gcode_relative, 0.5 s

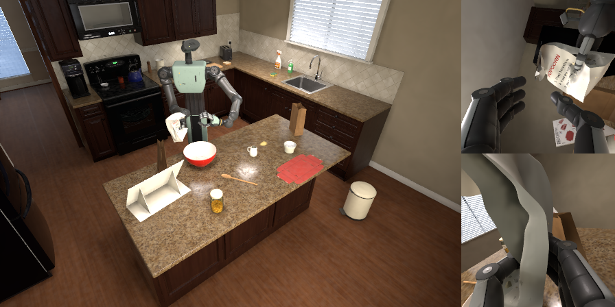R 685 -50 1200, 100 -9 -1, -8 -97 -25, 2, tips 0 -22 143, 23 -4 145, 0 -3 146, -23 -3 145. L 687 146 1283, 21 -94 27, -2 -28 -96, 40, tips 0 29 145, 23 -28 146, 0 -28 147, -23 -28 146. Base. Camera 2543 366 2303, -81 1 -59, 1 100 0

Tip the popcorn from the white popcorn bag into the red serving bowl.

T1 G91 G1 X2.0 Y0.7 Z-1.3 A0.0 B0.0 C0.0 S0.0
T2 G91 G1 X1.1 Y-0.9 Z-1.1 A0.0 B0.0 C0.0 S40.1
